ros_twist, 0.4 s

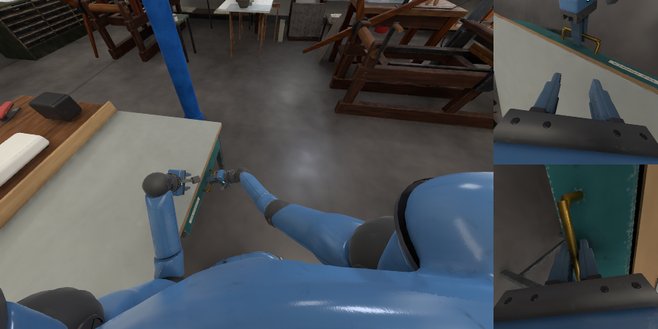R 598 99 716, 31 81 -50, 18 47 87, 15. L 497 172 911, 51 -14 -85, -82 22 -53, 46. Base. Head -11 55. Camera 99 -19 1542, 56 -11 -82, -20 -98 0

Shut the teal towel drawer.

right_twist: {linear: {x: 0.002, y: -0.022, z: 0.001}, angular: {x: 0.00, y: 0.00, z: -0.02}}
right_gripper: {position: 0.000}
left_twist: {linear: {x: 0.000, y: 0.000, z: 0.000}, angular: {x: 0.00, y: 0.00, z: 0.00}}
left_gripper: {position: 0.046}
cmd_vel: {linear: {x: 0.000, y: 0.001}, angular: {z: 0.008}}
head: {pan: 0.00, tilt: 0.00}
